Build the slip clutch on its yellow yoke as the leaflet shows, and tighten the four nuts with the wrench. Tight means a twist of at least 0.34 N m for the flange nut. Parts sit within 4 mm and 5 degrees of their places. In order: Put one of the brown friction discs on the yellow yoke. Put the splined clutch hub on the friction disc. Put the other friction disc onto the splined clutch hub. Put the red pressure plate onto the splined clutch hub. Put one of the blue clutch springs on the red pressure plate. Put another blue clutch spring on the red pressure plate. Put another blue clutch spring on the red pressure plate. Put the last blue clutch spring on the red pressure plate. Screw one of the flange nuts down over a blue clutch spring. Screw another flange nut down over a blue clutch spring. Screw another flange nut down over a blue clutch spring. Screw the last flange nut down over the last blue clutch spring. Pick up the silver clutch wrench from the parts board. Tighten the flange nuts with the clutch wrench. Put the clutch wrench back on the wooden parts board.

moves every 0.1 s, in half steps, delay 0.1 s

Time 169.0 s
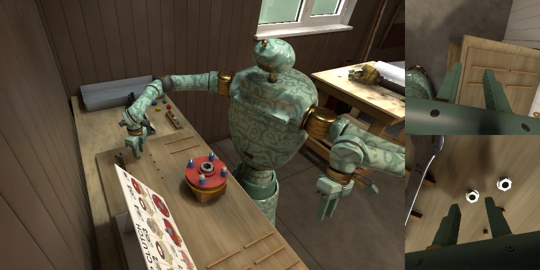C537 R436693462501600498535501594036e460633532 L602654358489594467413475458032e676624386

hold
R500504500500518500500
R498510501500536500500
R498518504498546501500
R498524504499548503500
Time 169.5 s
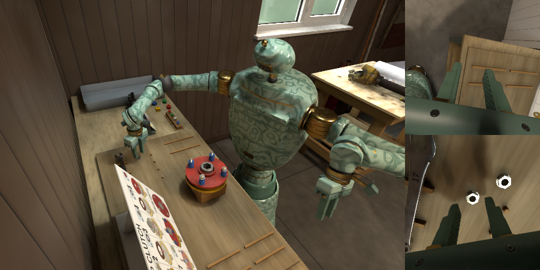C537 R435695463501600497554502584036e460633532 L602654358489594467413475458032e676624386

R498526501500532500500
R500526500500512500500
R501518502
R501506502500500500471
hold
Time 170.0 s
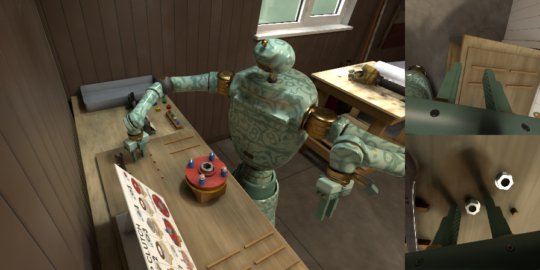C537 R435700463501600497566502575031e460635531 L602654358489594467413475458032e676624386

hold
hold
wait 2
R503478498500496500500
R510456494500490500500
R536444482500466500500
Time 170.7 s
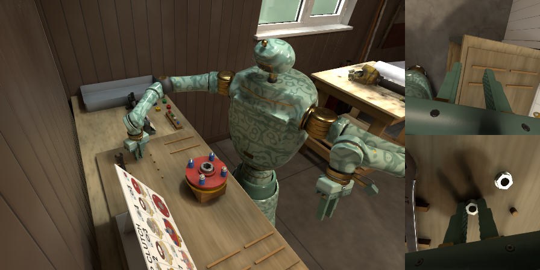C537 R435697462501600497564502577016e460633532 L602654358489594467413476458032e676624386

R563444466500440500500
R584442454500422500500e498474476
R593438449500412500500
R596436447500408500500
R596434447502408499500
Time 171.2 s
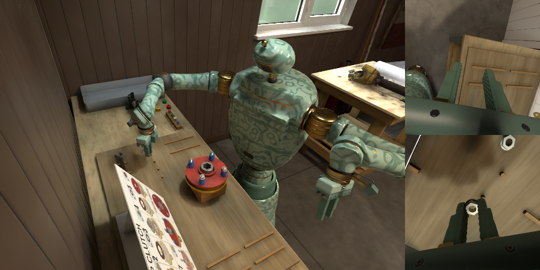C537 R455682452500600497506503600016e460627525 L602654358489594467413476458032e676624386

R598436446502408499500
R598436446499408498500
R596438447499408498500
R596442447500408500500
R595460448500410500500
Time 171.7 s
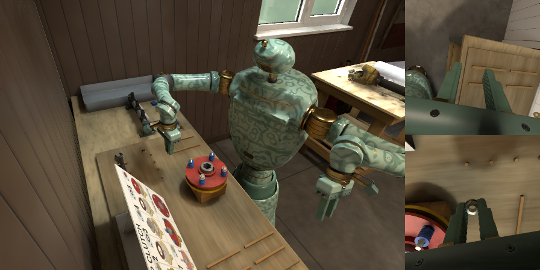C537 R481665438501600498428502569016e463621507 L602654358489594467413476458032e676624386

R589478451500416500500
R569496463499436498500
R544506477499458498500
R522506490500478500500
hold
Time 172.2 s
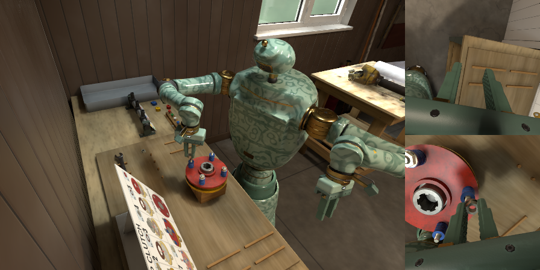C537 R499662429502600499401502516016e468623493 L602654358489594467413476458032e676624386

hold
hold
hold
R500508500
R500516500
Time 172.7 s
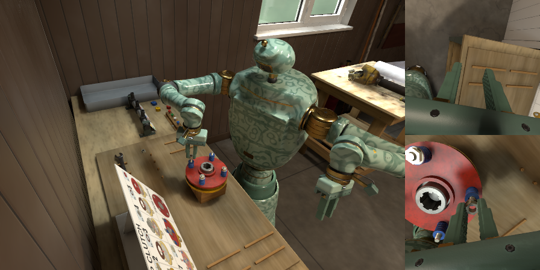C537 R500662429501600499401502515016e468623493 L602654358489594467413475458032e676624386

R500518500
R501516502499500498500
R501514502
hold
hold
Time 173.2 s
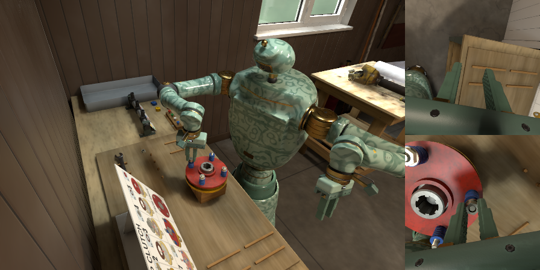C537 R500666429502600498401502515016e468626494 L602654358489594467413475458032e676624386

R500502500500546500500
R500500500500592500500
R500500500500612500500
R500500500500612500500
R500500500500610500500
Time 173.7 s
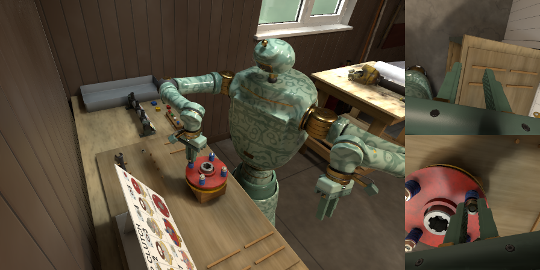C537 R500666429501600498438502578016e468618495 L602654358489594467413475458032e676624386

R500500500500610500500
R500500500500610500500
R500500500500612500500
R500500500500610500500
R500500500500610500500
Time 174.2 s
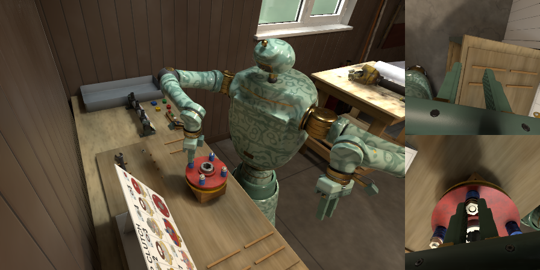C537 R500666428501600498535501594016e470607496 L602654358489594467413475458032e676624386

R500500500500612500500
R500500500500610500500
R500500500500612500500
R500500500500612500500
R500500500500610500500
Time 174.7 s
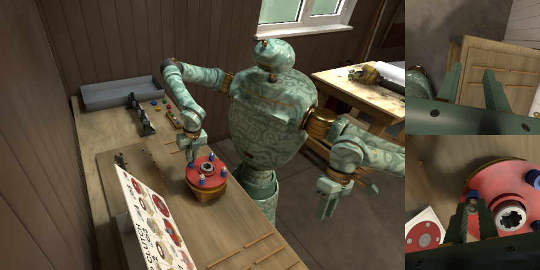C537 R500666428501600499598499518016e474597495 L602654358489594467413475458032e676624386

R500500500500610500500
R500502500500610500500
R500502500500612500500e518474495
R500502500500612500500e508488498
R500502500500612500500e502498499
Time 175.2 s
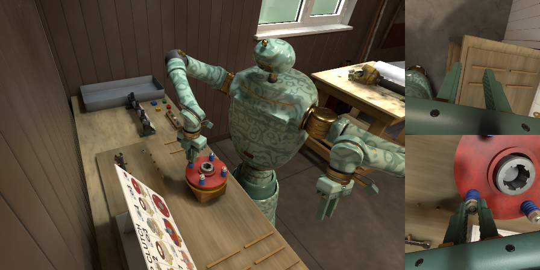C537 R500666428501600499565499424016e478589494 L602654358489594467413475458032e676624386

R500502500500612500500e497504502
R502502499500602500500e500500500
R502502499500564500500
hold
hold
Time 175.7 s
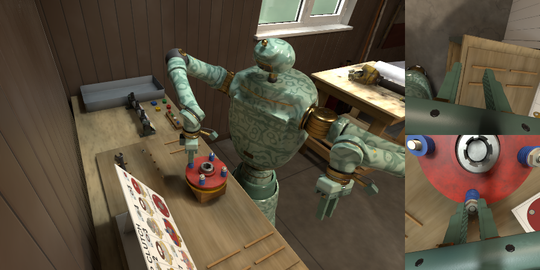C537 R500666428502600499500499400016e479588494 L602654358489594467413475458032e676624386

hold
R500502500500500500512
hold
hold
hold
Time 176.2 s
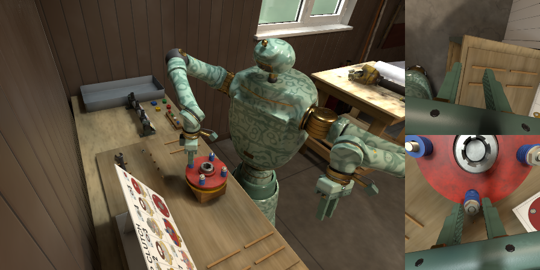C537 R500667428502600499500499400028e479588494 L602654358489594467413476458032e676624386

R501498502500472500500
R501498502500426500500
R500498500500394500500
R500498500500384500500
R501498502500384500500
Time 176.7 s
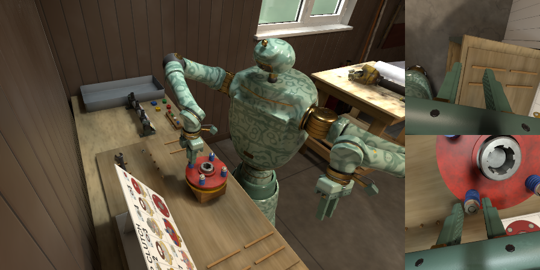C537 R500666428501600499563499422028e474595495 L602654358489594467413475458032e676624386

R501498502500382500500
R500498500500382500500
R500500500500384500500
R501500502500384500500
R501500502500384500500
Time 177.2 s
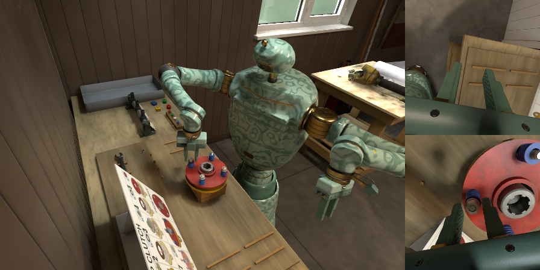C537 R500666428501600499598499520028e470607495 L602654358489594467413475458032e676624386

R500500500500384500500
R502500499500382500500
R501500502500384500500
R501500502500382500500
R500500500500382500500
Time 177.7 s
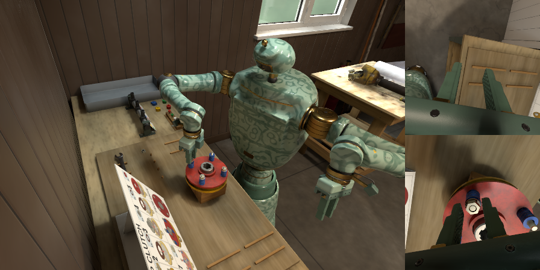C537 R500666428501600499528501596028e468618495 L602654358489594467413475458032e676624386

R500500500500382500500
R503500501500382500500
R503500501500384500500e503546494
R501500502500384500500
R498500501500384500500
